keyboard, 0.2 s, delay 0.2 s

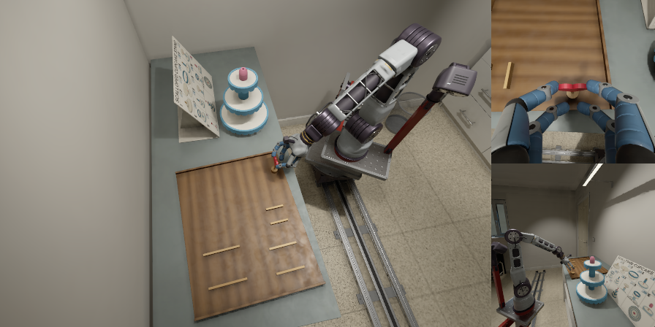R 136 918 542, -56 81 -14, -24 0 97, 39, tips 18 -28 146, 18 27 146, -18 13 143, -18 -14 143. Base. Camera 1001, 0 87 50, 100 1 0

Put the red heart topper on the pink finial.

> r7 x14 thumb 0 -2 0 index 0 2 1 middle 0 3 1 ring 0 -3 1
